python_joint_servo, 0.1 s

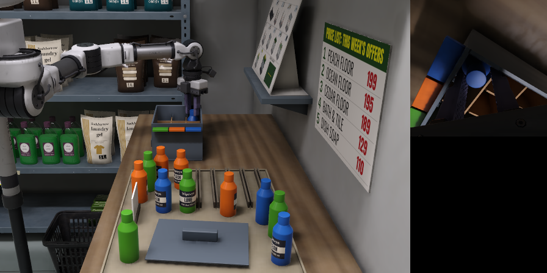R joints -81 95 92 64 -95 -91 -28, 666 486 119, 0 0 -100, 71 -71 0, 30. Torso joints 646. Base. Camera 668 -1062 587, 3 94 -34, 100 -3 1
arm.servo_j([-1.411, 1.654, 1.597, 1.115, -1.661, -1.584, -0.490])
arm.gripper.move(0.030)
torso.move(0.646)
base.move(0.000, 0.000, 0.000)

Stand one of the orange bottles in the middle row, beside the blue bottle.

arm.servo_j([-1.411, 1.658, 1.593, 1.114, -1.664, -1.590, -0.489])
arm.gripper.move(0.038)
